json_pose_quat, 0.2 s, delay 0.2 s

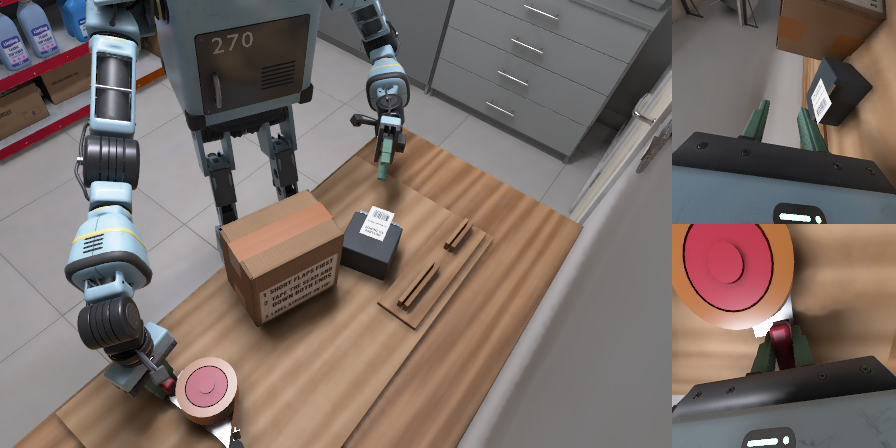R 616 -407 40, 21 15 -97, 57 -82 -1, 22. L 395 184 167, 81 -59 0, 0 1 -100, 40. Base. Camera 1008 -331 938, -52 34 -78, 46 88 8
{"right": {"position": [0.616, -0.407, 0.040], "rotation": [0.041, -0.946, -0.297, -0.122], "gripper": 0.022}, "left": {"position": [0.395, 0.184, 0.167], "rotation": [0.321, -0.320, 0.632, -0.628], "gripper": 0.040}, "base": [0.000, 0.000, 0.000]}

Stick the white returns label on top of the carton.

{"right": {"position": [0.615, -0.406, 0.034], "rotation": [0.046, -0.946, -0.296, -0.125], "gripper": 0.018}, "left": {"position": [0.399, 0.184, 0.143], "rotation": [0.325, -0.324, 0.631, -0.626], "gripper": 0.037}}
